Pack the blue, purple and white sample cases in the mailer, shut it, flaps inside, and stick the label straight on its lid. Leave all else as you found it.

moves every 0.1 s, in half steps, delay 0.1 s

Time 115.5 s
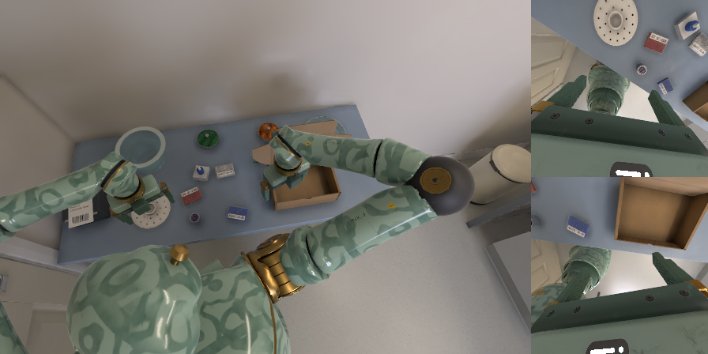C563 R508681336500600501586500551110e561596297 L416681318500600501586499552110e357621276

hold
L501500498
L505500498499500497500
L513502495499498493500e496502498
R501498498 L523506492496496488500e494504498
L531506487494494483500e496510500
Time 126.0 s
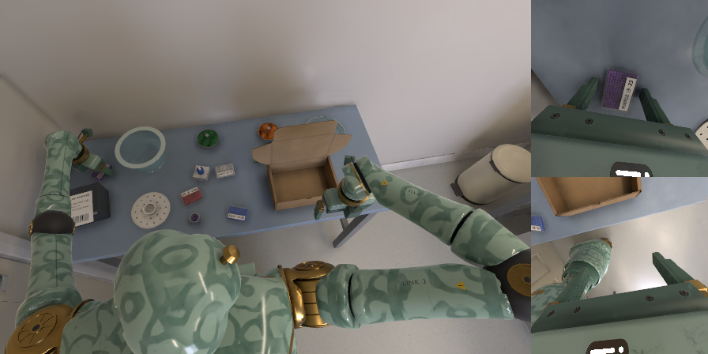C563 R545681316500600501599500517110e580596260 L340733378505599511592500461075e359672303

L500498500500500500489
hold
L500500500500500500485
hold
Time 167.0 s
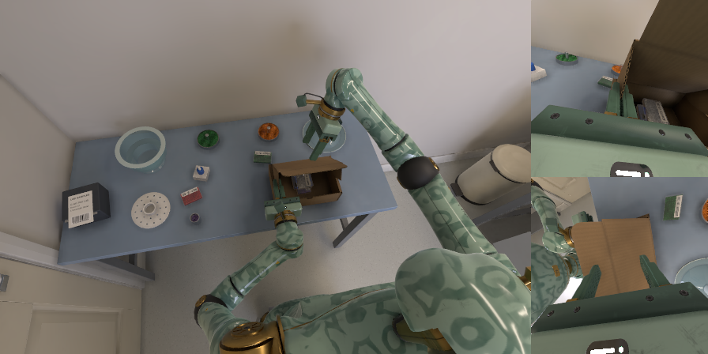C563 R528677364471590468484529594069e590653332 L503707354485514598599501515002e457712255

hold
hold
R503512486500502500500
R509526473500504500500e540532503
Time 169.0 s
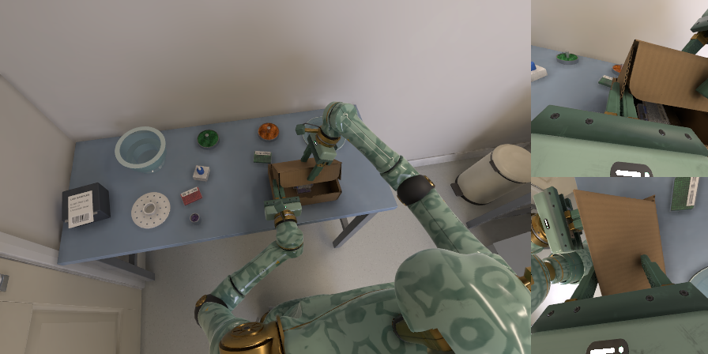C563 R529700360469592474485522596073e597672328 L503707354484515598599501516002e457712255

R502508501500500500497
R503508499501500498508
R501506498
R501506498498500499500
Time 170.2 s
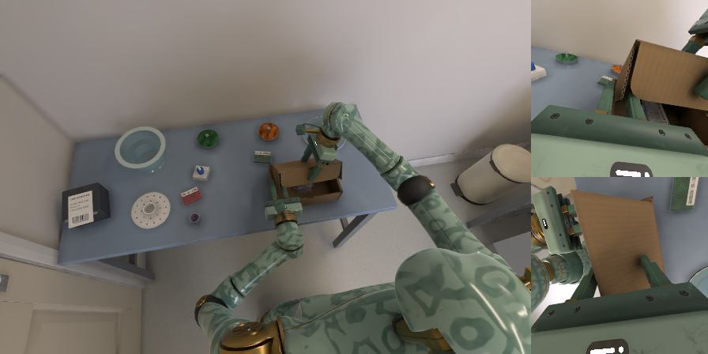C563 R529700360469592475485522596073e597672328 L504707353486514598599500514020e454712253

L506488422500534500500
R501508498501500498500 L496490429500538500500
R500516494513500501500e510532487 L467496454500540500500
R501526487526500504500 L436498478500536500500
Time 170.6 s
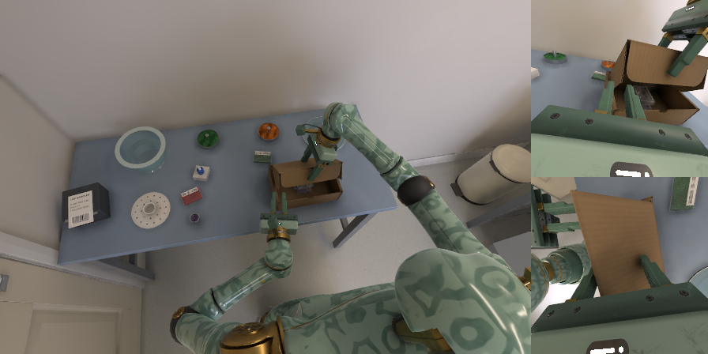C563 R529700360469592476485520597072e598675327 L504705338510514598599501489020e434700244

R502532484533500505500 L421490498500524500500
R502532484535500505500 L428480507
R501532487535500505500 L456484508
R502532490532500506500 L483492504
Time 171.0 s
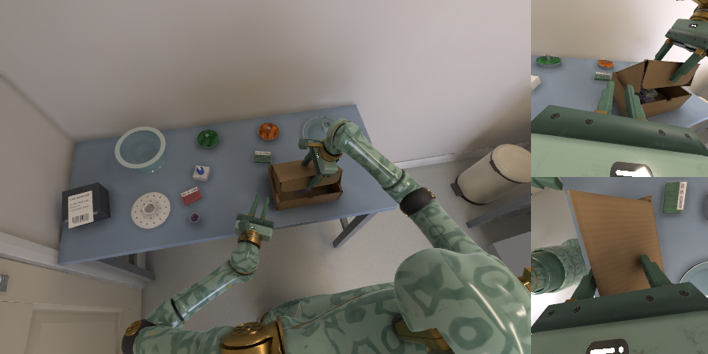C563 R530706357466594501485494599072e604687321 L489702338524514596597501476020e421684239

R502534490533498505500
R501532492529498503505e513552458
R502520490506500500500e500524478
R502504490482500497511
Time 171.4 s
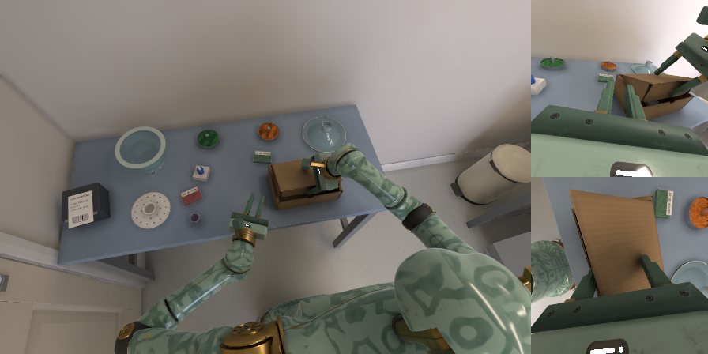C563 R530711355462590521485472595079e607696314 L488701338524514596597501476020e421684238

R503498486469500496500
R502498484469500496509
R504504480476500495500
R504504480484500496496
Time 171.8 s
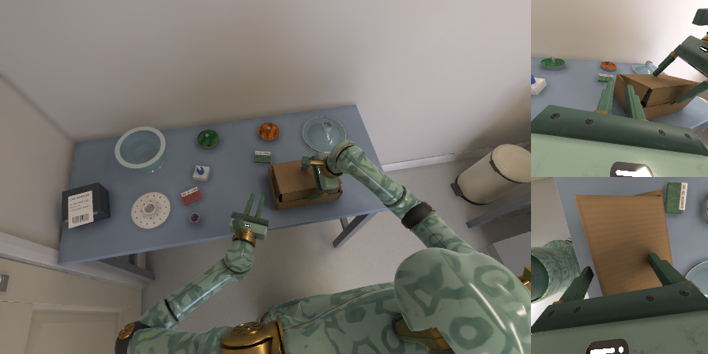C563 R531711352465593504484490598099e606691318 L488702338524514596597501476020e421684238

R504486480486500498500
R505464478482500497492
R505456472474500496500
R504464463467500495493
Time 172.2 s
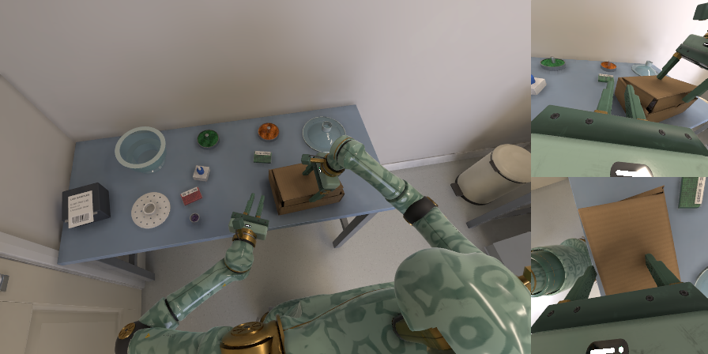C563 R531707348467594493485502599087e607685322 L488702338524514596597501476020e421684238

R506470459465500495500e502464520
R508472460467500495500e501470518
R506480474478500495500
R502492490
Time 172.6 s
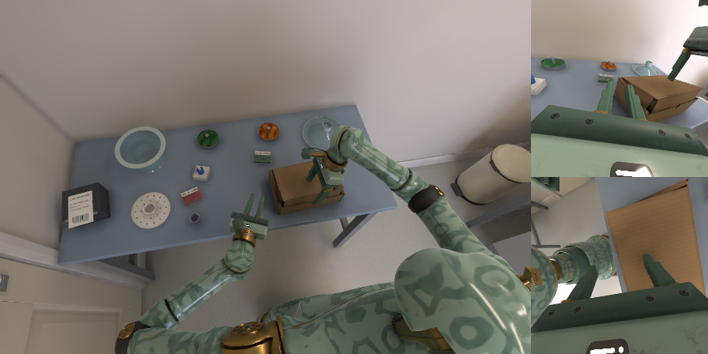C563 R533701340470591472485525596081e608679326 L488702338524514596597501476020e421684238

hold
hold
R506516490514496503500 L457500489504502512500e475454481
R510532480526492506500 L413502480507506525500
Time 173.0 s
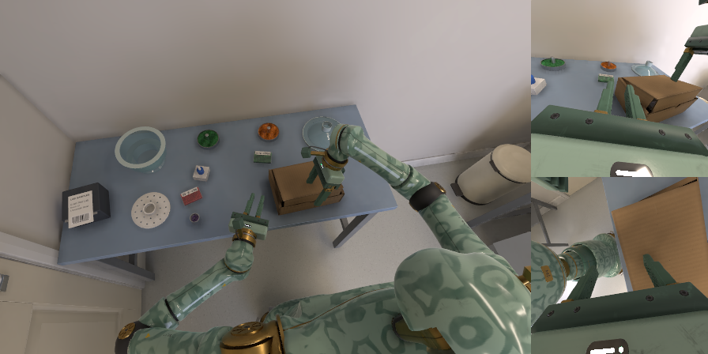C563 R533700339471591470485527595081e608679326 L488702338524514596597501476020e421684238

R512538475534492507500 L392502473508506529500
R513538477532494506500 L394502474507504531500
R510538485522496505500 L394502479502500533500
R506538491512496503500e505542467 L392504478496494535503
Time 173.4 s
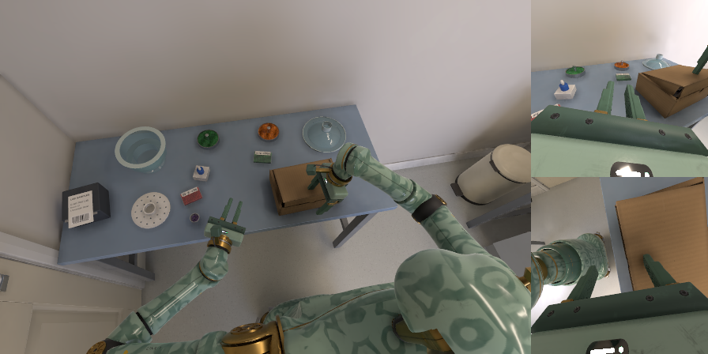C563 R535708335467594490479503598081e614691317 L466702333524514596593524473020e412660228

R502538494e498536473 L392504478494490536500
R502534496e498526478 L392504478494490536500
R501520498e498514488 L392504478492490536500
R500502500498500499497 L393504476492490536500
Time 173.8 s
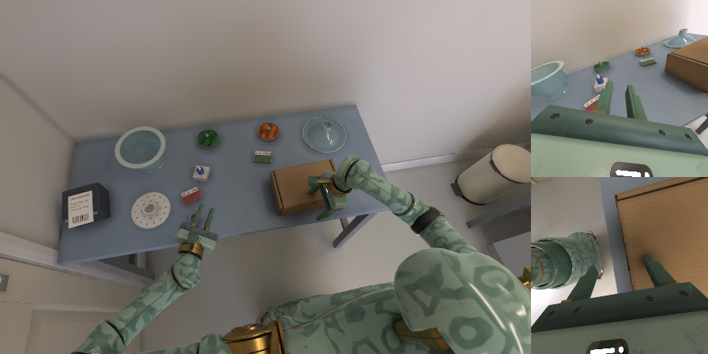C563 R536715334466594493478500598081e614696313 L446703329515523596587544476023e410646226

R503468503 L393504476492490536500
R508438512498500499486 L391504477494490536500
R523434539 L389502476494492536500
R538452567500500500484e515460526 L388502474494494536503
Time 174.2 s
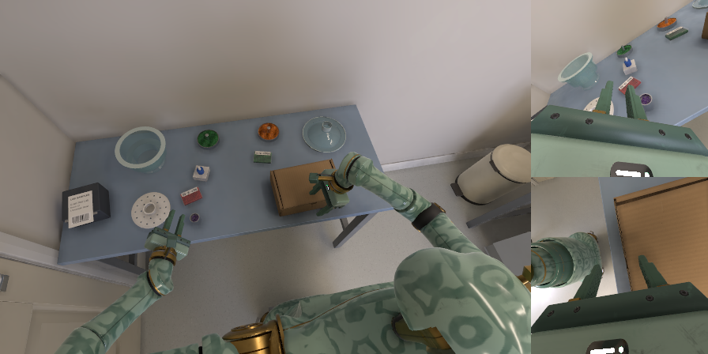C563 R536709335467594492478500598063e614692317 L423703324502530595574563479023e411633225

R546466583e514470519 L389502476495494535500
R549474587500500500485e512470518 L389502476496494535500
R548476589e508468518 L389500476496496535500
R544476583e502468516 L389500474496496535500
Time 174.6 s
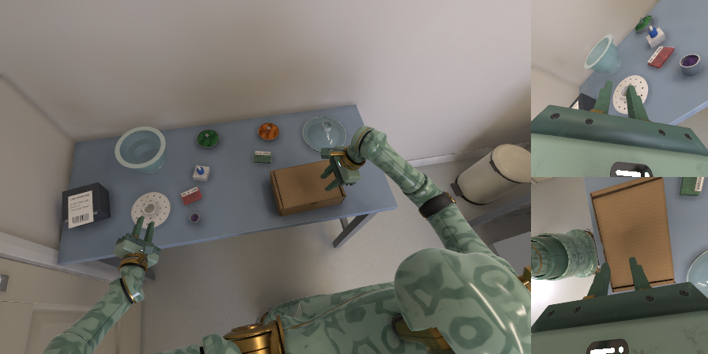C563 R546700354467594492478500598032e618682323 L397704318488533594554581478026e412627225

R528484553 L391502475496494535500
L391502475496494535500
L389500474496496535500
L389498474496496535500
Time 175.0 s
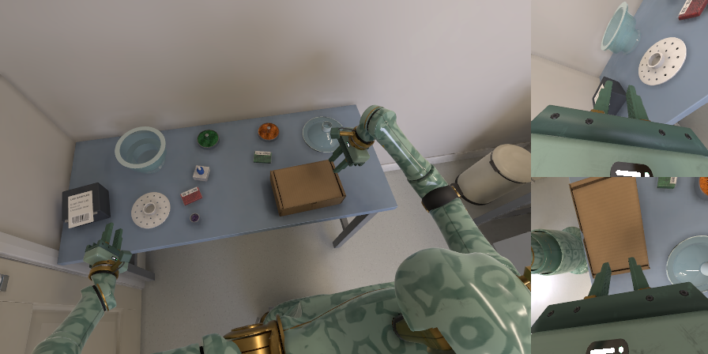C563 R551698363466594492478500597032e618679324 L374704313478531592532592477026e411631225

L391500475496496535500
L399500478495496533500
L435500484498496521500
L474500494
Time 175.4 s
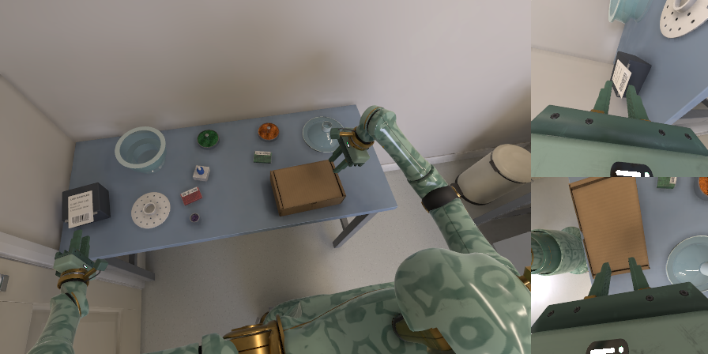C563 R551698363467594492478500598032e618680324 L352704308469528591510596474026e410639225

hold
L502498501
L500502504502500501500
L494516519509502504500
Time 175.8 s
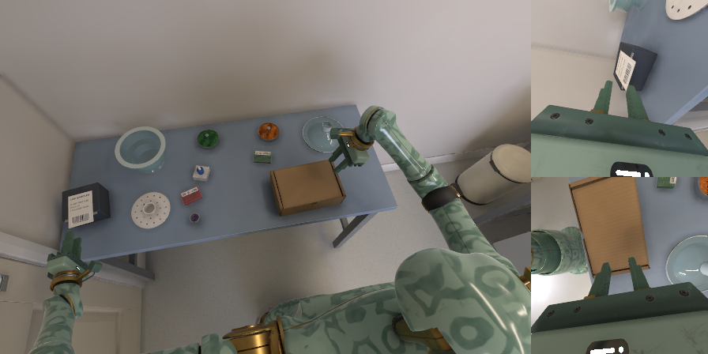C563 R551698363467594492478500598032e618680324 L351704307468527591509596475026e410640225

L489534537519504506500
L485540543521506506500
L485534543519504506500
L488522540511502505500
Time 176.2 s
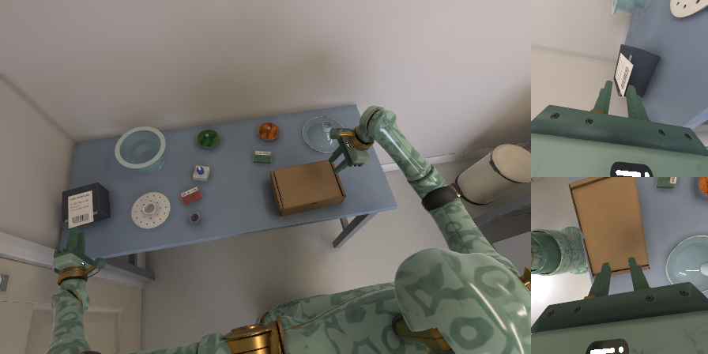C563 R551698363467594492478500598032e618680324 L348710315470515594504599486026e412662229

L491514537506502502500
L490508535
L490504530
L494498519
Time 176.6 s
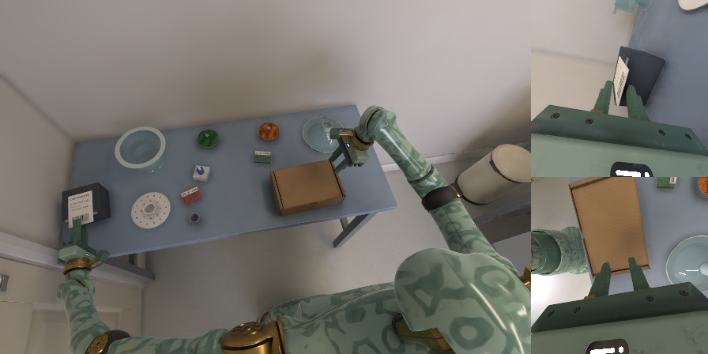C563 R551698363467594492478500598032e618680324 L346714322471510595503599490026e415671238

hold
hold
hold
hold
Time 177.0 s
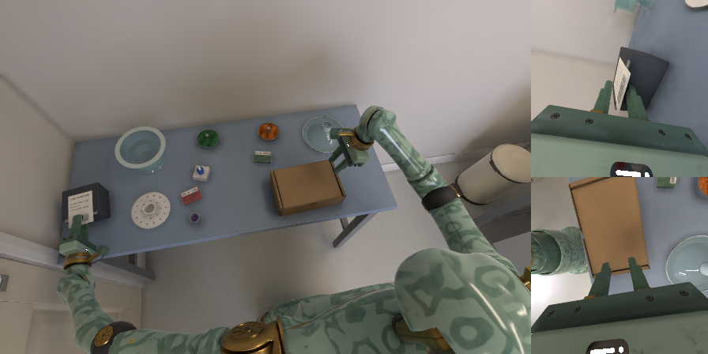C563 R551698363467594492478500598032e618680324 L345713324471510595503599490026e415671238

L500498500500500500474
hold
hold
hold
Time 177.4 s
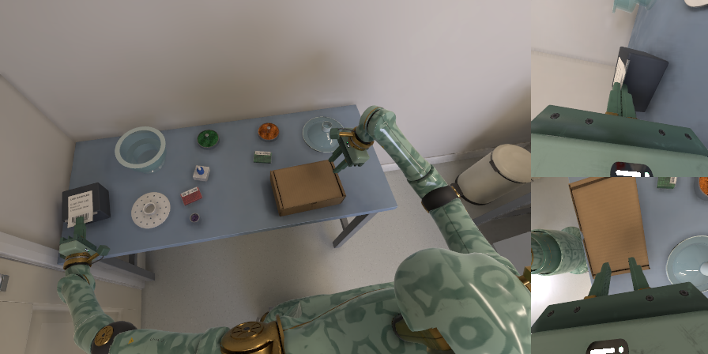C563 R551698363467594492478500598032e618680324 L345713324471511595503599490000e415671238

hold
hold
R502498501 L500480494
L502460490
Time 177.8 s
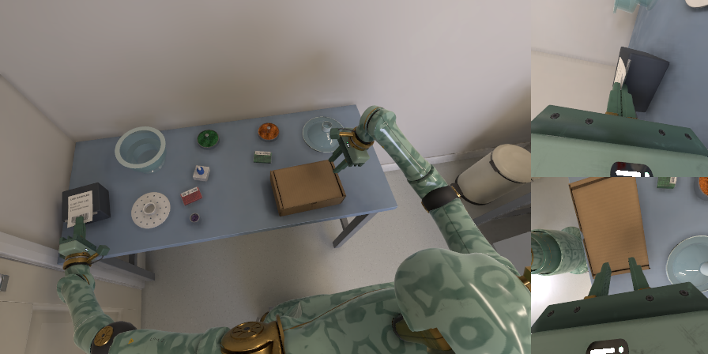C563 R551698363467594492478500598032e618680324 L345712324471510595503599490000e414670237

R503498499 L506446481498500499500
L508440475496500498500
L509432471494500498500
L516428472492500499500
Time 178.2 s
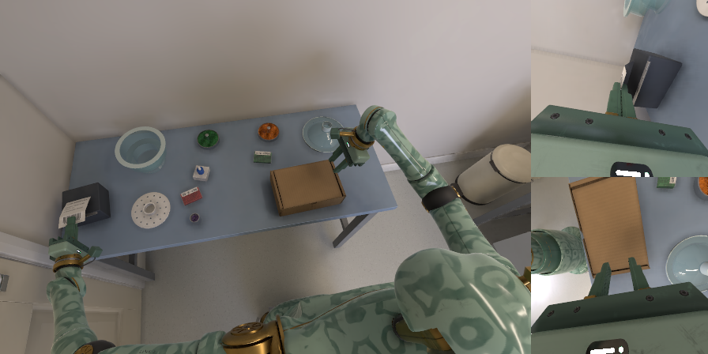C563 R551698363467594492478500598032e618679324 L346700319470513595504599488000e411655228

L542434481492502499500
L572450493494502498500
L594476503496502498500
L607492513498502499500
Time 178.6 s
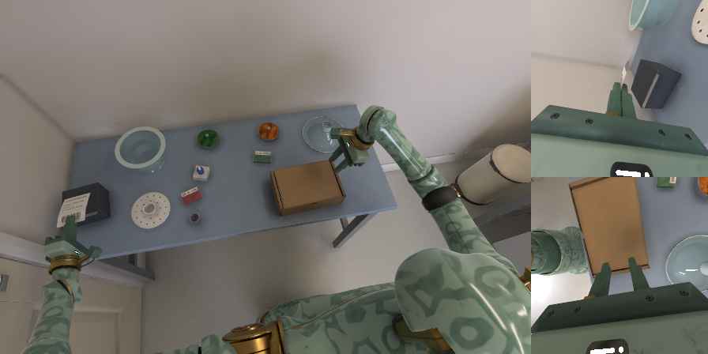C563 R551698363467594492478500598032e618679324 L360690318471518594505598483000e411632224

L613502520500504500500
L615500521
L614500523503506499500
L614500523504506500500
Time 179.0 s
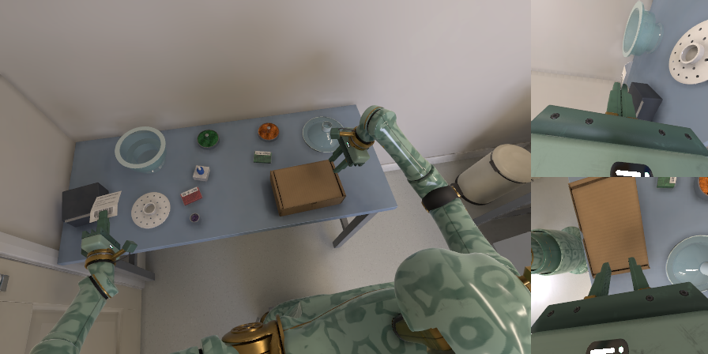C563 R551698363467594492478500598032e618679324 L380690321472518594505598482000e412628222

L614498523508508501500
L615498521511510500500
L616496521514514502500
L616496523521514502500
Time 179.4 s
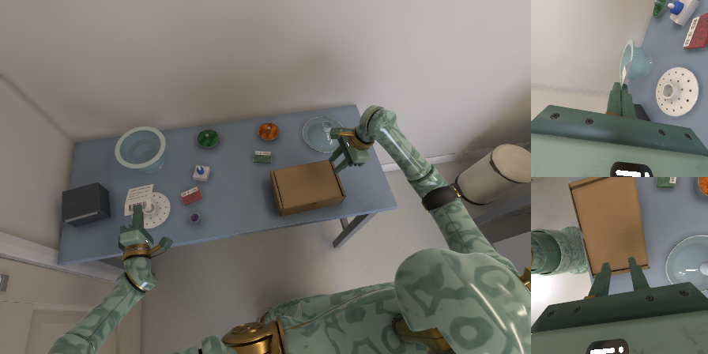C563 R551698363467594492478500598032e618679324 L407690326479511597503599489000e411632223

L616494523526514504500
L615492521529514503500
L613492520528508505500
L613494520526500506500
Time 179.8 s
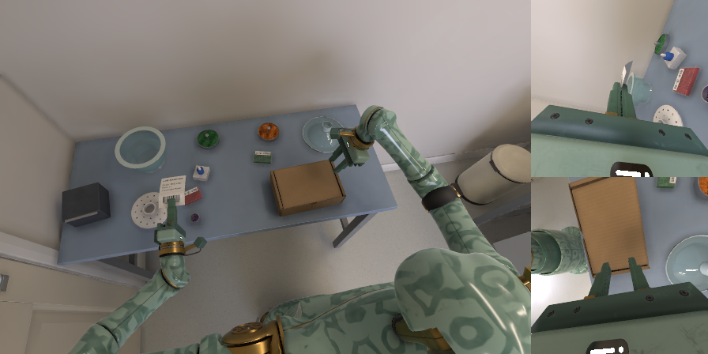C563 R551698363467594492478500598032e618679324 L431689331487492599500600508000e410650226

L611494519522492505500
L609494518522488505500
L607494518519484506500
L607496518514480503500e568634556
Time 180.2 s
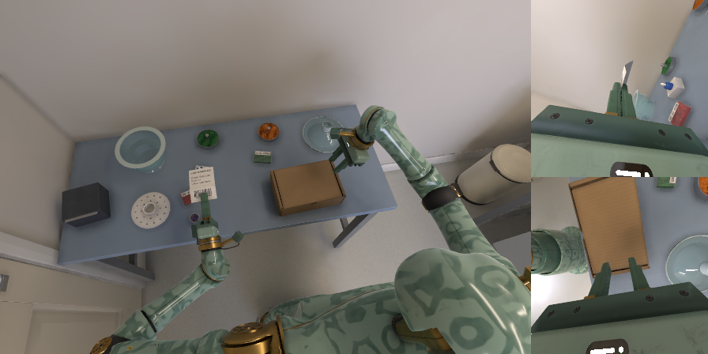C563 R551698363467594492478500598032e618679324 L454688335479477595494597523000e418678234

L607498518506478500500e585626563
L607502518498476499500e600616562
L607506518486482497500e608598559
L608506520475488492500e610578558
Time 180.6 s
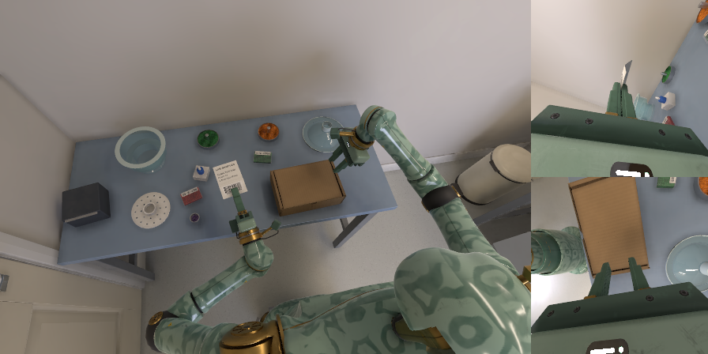C563 R551698363467594492478500598032e618679325 L476689340463478590491598520000e438702247

L610508521470496490500e610562553
L613510520468504489500e610548549
L615510521468510489500e605534545
L615510521470514490500e601524543
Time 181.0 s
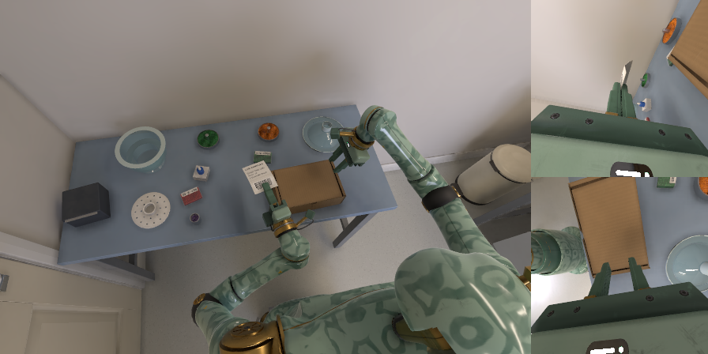C563 R551698363467594492478500598032e618679324 L499691344463502593499600497000e461713258

L617508520472518489500e596514539
L617508520476518490500e593508536
L615506521481518492500e590500532
L607504518486514492500e581494529
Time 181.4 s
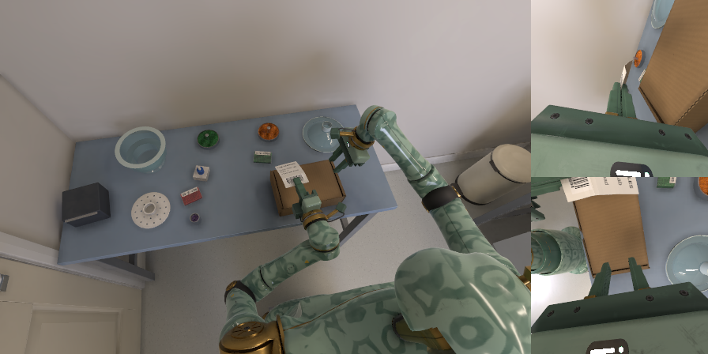C563 R551698363467594492478500598032e618680324 L524693349475521595504598479000e481715266

L567502510493508495500
L524500503
L500500500500502500500
hold
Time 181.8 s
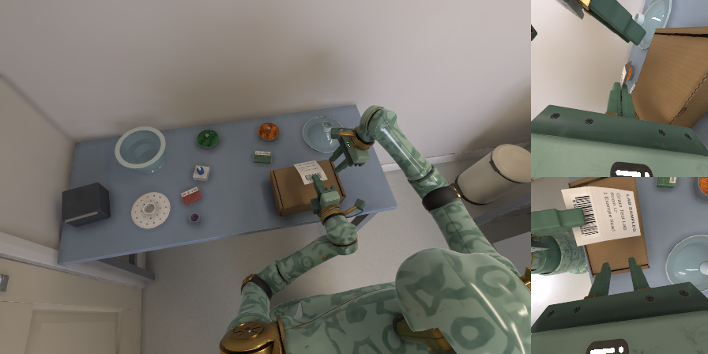C563 R551698363467594492478500598032e618679324 L533693351479525595505597476000e488714268

hold
L499526497500502500500
R494500498 L500552496
R460514497492502499500 L499558491500502500500
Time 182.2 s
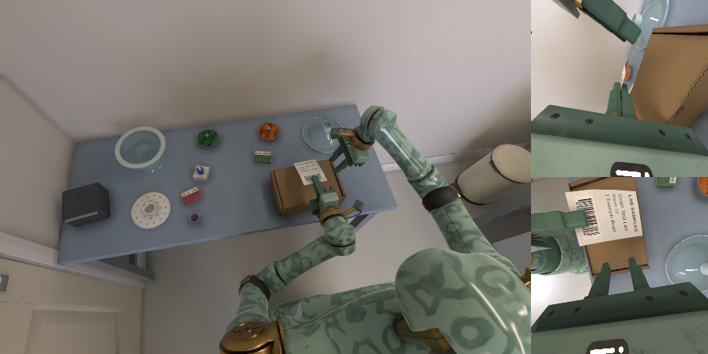C563 R551698363467594492478500598032e618680324 L533699350480525595505597476000e485715267

R425526493484502496500 L500548489
R406532492480502496500 L500538489
R410536494482502497500e405496500 L500532489
R438546494488502497500e427510490 L503530488
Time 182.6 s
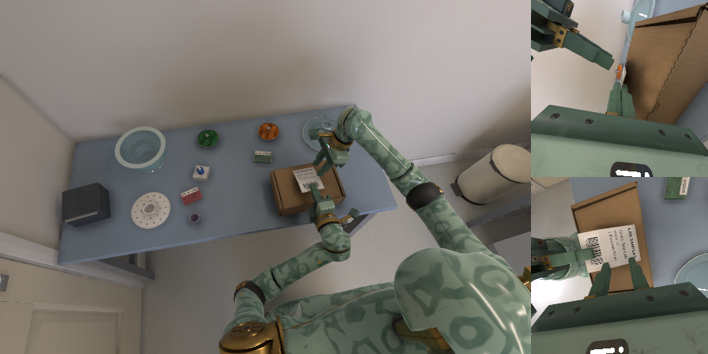C563 R534704362469593481480513597032e601678326 L533707348481525595505597476000e483716263

R467554495494500498500 L502528490
R488548497 L503516493
R496534498
R501518498 L501500498
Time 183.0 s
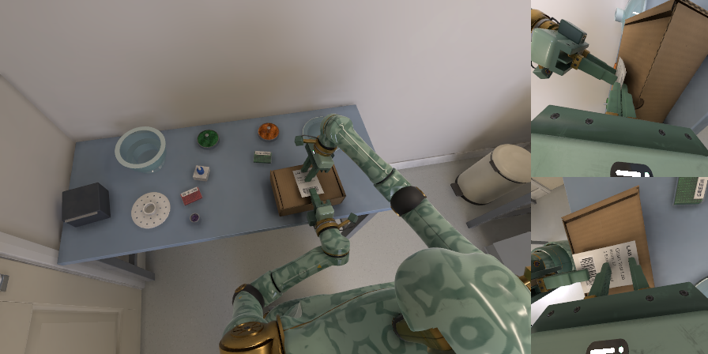C563 R530714361470593478480516597031e595681323 L533711347480525595505597476000e482717262

hold
hold
R500510500502500501500 L501496498500502500513
R500512500506500500500 L502494496
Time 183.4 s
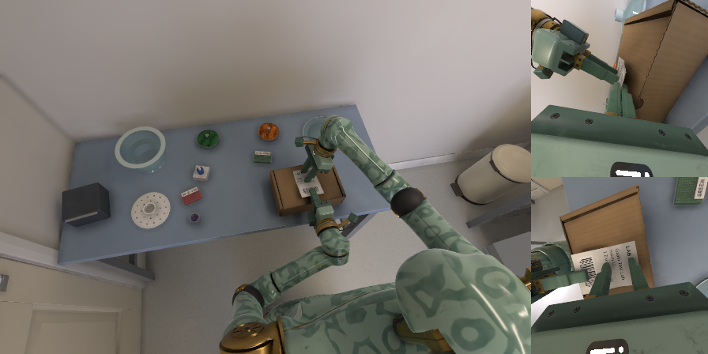C563 R530714361469593479479515597031e595682323 L533712347480525595505597476004e482716262

R500514500518500503500 L503492486500500500500
R500516500526500504500 L505490472
R500514500520500504500 L506488468
L498486473e497504490
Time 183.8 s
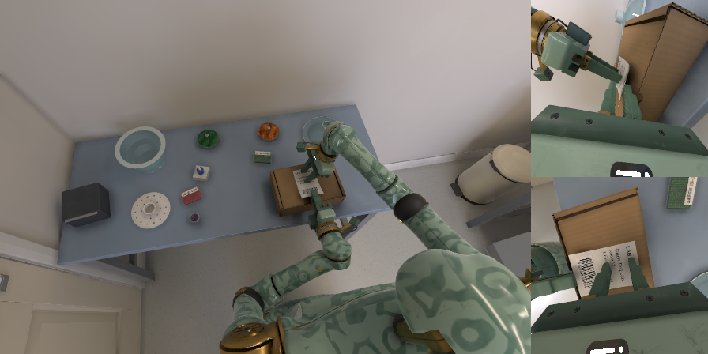C563 R530714361466594493479500598032e599687320 L534710342481525595505597476013e483718259

L465470486
R501508498 L428454503
R500496494 L407458527
R503482486 L402472544
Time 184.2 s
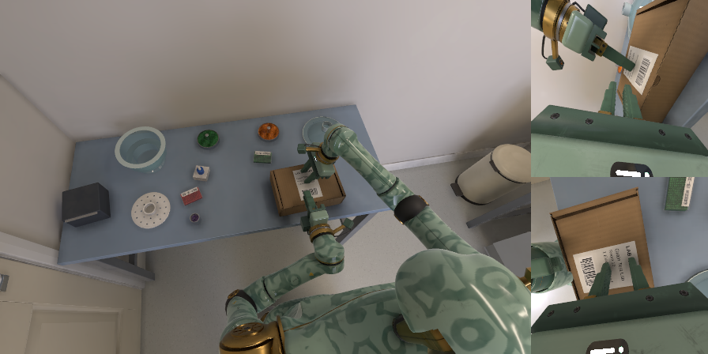C563 R530714361466594494479499598032e600688320 L522702343481525595505597475013e473717259

R506478468 L401478553e416470520
R510486454 L409480549e421466520
R510502454 L442486531
R508514464 L478494511
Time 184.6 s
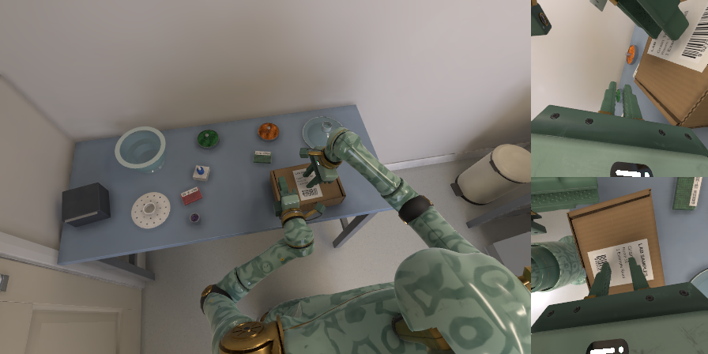C563 R531712353466594494479499598032e605689319 L504698352481525595505597476013e459711262

R505522478e505522483
R502522490
R501514498
hold
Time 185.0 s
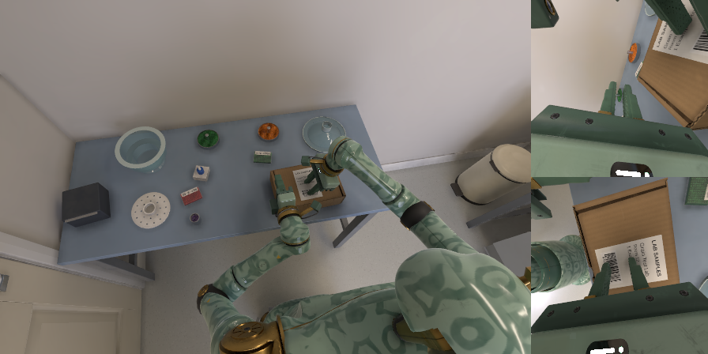C563 R532715351466594494479499598033e605692317 L504698352481525595505597476013e458711262

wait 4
L501502503
hold
hold
hold
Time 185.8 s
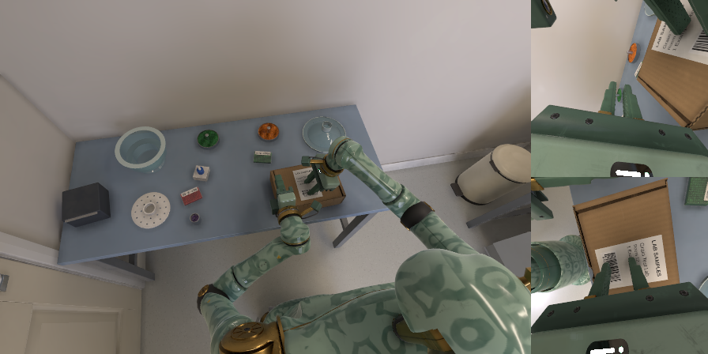C563 R532715351466594494479499598032e605692317 L504699352481525595505597476013e458711262

R506476500 L483490506500500500512
R516444502498500499513 L462480513500500500523
R543428507 L453474515
R574436509498500499525e564460522 L453474513500500500512
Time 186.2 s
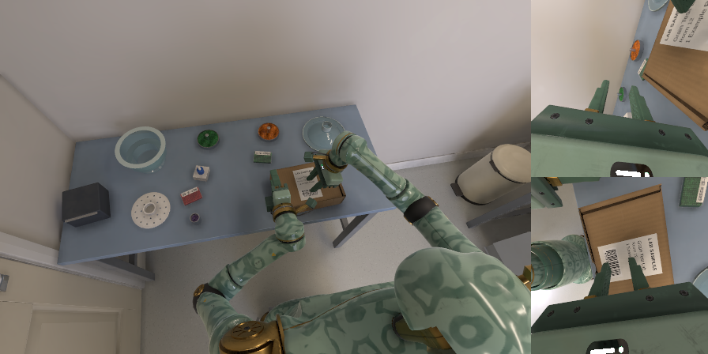C563 R536706351466594494479499598032e610687321 L498696354481525595505597476036e454708262

R592442512e576462514 L455476514
R597446516500500500538e581460509 L455476514500500500512
R597446516e580458505 L455476514
R590450513e572458499 L458476513
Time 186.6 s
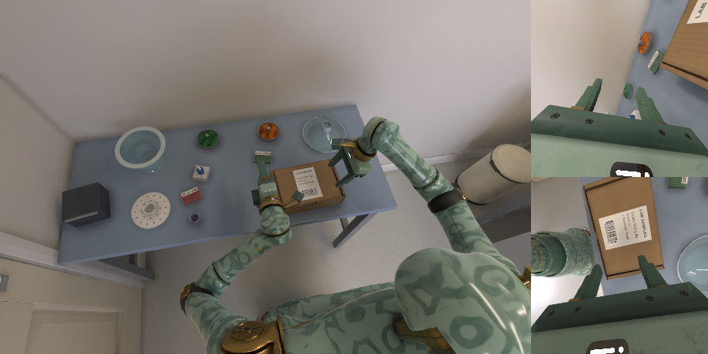C563 R556694354466594494480499598070e627679323 L488690357481525595505597476060e447704263

R558468506e544472498 L474486507
R523486503498500499500 L490494503
hold
hold
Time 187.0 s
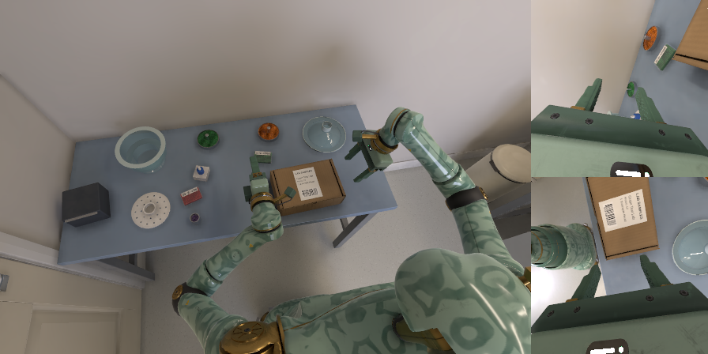C563 R563690355466594493480500598070e632675323 L485689359481525595505597476060e444702263

hold
hold
L501498498
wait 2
L499500497
hold
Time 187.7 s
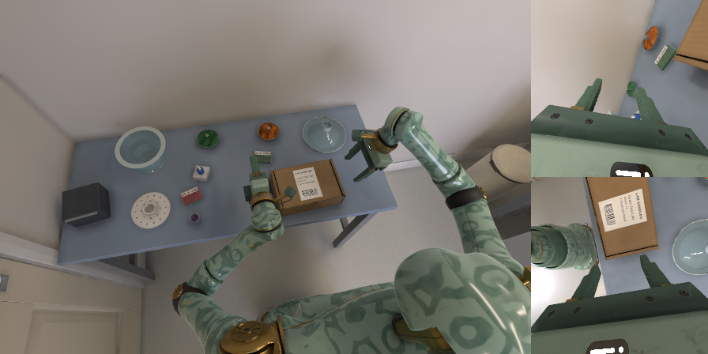C563 R563690355466594493480500598070e632675323 L485689358481525595505597476060e444702263

hold
L501498498
hold
hold
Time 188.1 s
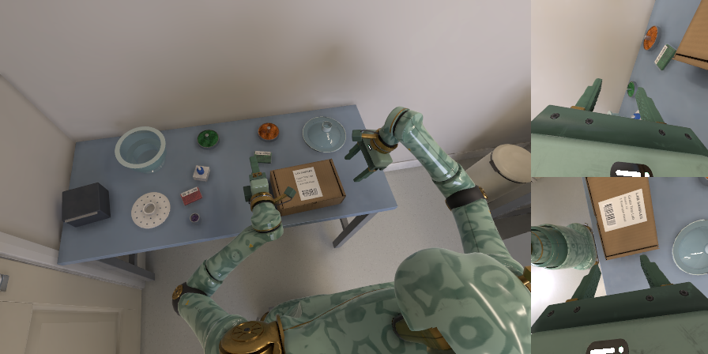C563 R563690356466594493480500598070e632675323 L485689358481525595505597476060e444702262

hold
hold
hold
hold
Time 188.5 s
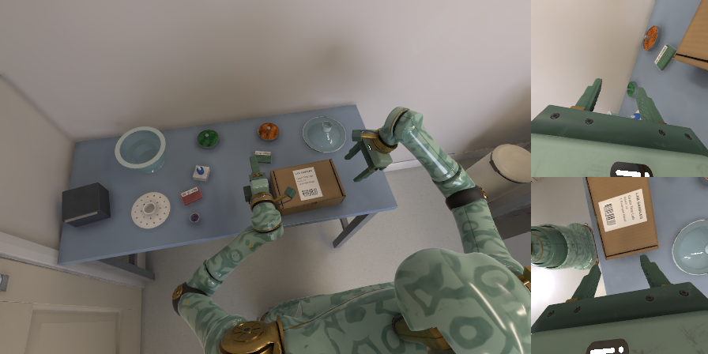C563 R563690355466594493480500598070e632675323 L485689358481525595505597476060e444702262

done
